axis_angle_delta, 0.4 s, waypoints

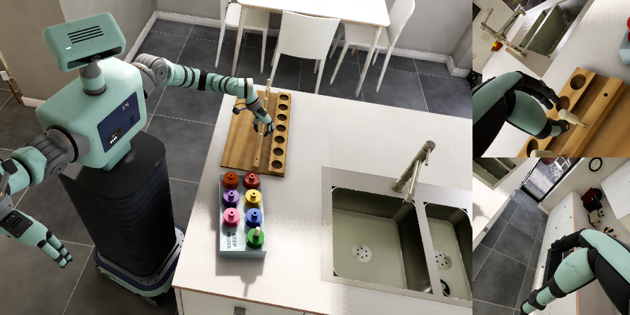R 314 -465 503, 0 0 -100, 100 0 0, 81, tips 13 -10 103, 18 89 104, 3 90 105. L 441 377 134, 0 0 -100, -100 -6 0, 27, tips 13 -19 104, 20 -59 106, 5 -59 105. Base. Camera 728 -578 1160, -24 59 -77, 89 46 8

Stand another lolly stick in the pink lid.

right position: 0.0 0.0 0.0
left position: -0.1 -0.1 -3.4; gripper: 2.8; thumb: 0.0 0.0 0.0
base: 0.0 0.0 0.0
